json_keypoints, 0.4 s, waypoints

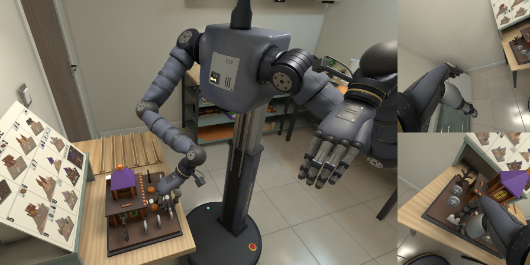R 412 46 58, 3 2 -100, 92 -40 2, 19, tips 15 29 124, 23 64 126, 6 63 125, -10 42 58, -22 41 52. L 288 426 438, 0 0 -100, -100 0 0, 96, tips 15 12 123, 21 -106 124, 4 -106 125, -13 -107 122, -28 -104 102. Base. Camera 720 514 731, -58 -61 -54, -73 68 3
{"right": {"points": [408.1, 43.8, 177.7, 393.9, 54.0, 57.4, 429.6, 38.4, 58.1], "thumb": [15.0, 29.5, 124.1], "index": [23.2, 63.9, 125.7], "middle": [6.4, 62.9, 124.5], "ring": [-9.9, 42.2, 57.6], "little": [-22.2, 40.6, 52.3]}, "left": {"points": [288.2, 426.5, 557.6, 230.1, 426.4, 437.6, 346.1, 426.4, 437.5], "thumb": [15.0, 12.0, 123.1], "index": [21.1, -105.7, 124.2], "middle": [4.0, -106.2, 125.3], "ring": [-12.6, -106.9, 121.5], "little": [-28.2, -104.4, 102.2]}, "base": [0.0, 0.0, 0.000]}

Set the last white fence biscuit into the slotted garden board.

{"right": {"points": [379.4, -3.9, 239.6, 361.6, 7.8, 119.2, 404.5, -11.0, 120.2], "thumb": [15.1, 25.8, 124.0], "index": [23.7, 68.2, 125.7], "middle": [6.4, 67.9, 125.5], "ring": [-9.9, 40.2, 63.6], "little": [-21.3, 40.6, 56.3]}, "left": {"points": [287.9, 426.0, 557.8, 229.9, 426.0, 437.8, 345.9, 425.9, 437.8]}, "base": [0.0, -0.2, 0.000]}
